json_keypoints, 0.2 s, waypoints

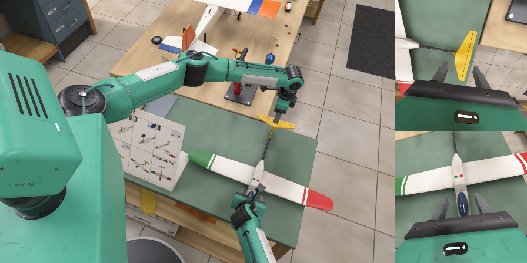R 556 164 65, 40 60 -70, 83 -56 0, 65. L 752 458 154, 0 0 -100, 56 83 0, 61. Base. Camera 275 -209 1065, 11 57 -81, 98 -19 0
{"right": {"points": [508.1, 92.3, 149.2, 520.3, 187.5, 65.5, 591.3, 139.9, 65.3]}, "left": {"points": [752.0, 457.4, 274.3, 774.1, 491.2, 154.3, 729.1, 424.2, 154.3]}, "base": [0.0, 0.0, 0.000]}

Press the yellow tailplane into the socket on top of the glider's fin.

{"right": {"points": [496.6, 79.3, 213.9, 509.7, 173.8, 129.5, 580.0, 125.2, 129.2]}, "left": {"points": [738.2, 435.4, 332.3, 759.9, 469.5, 212.3, 714.7, 402.6, 212.3]}, "base": [0.2, 0.2, 0.000]}
